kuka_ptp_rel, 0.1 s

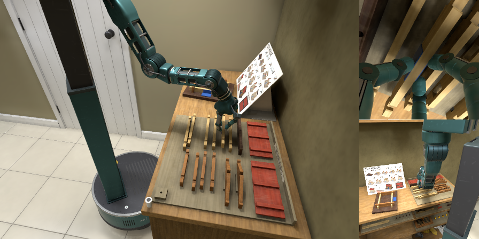R joints 48 23 73 11 -57 163, 423 -362 63, 0 0 -100, -83 56 0, 22, tips 0 -16 152, 18 10 153, -18 10 154. Torso joints 769. Base. Camera -66 -976 704, 32 72 -62, 91 -41 0

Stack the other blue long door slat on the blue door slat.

PTP_REL {A1 0.00, A2 0.04, A3 0.70, A4 -0.08, A5 -0.73, A6 0.16}
GRIP(6.7)
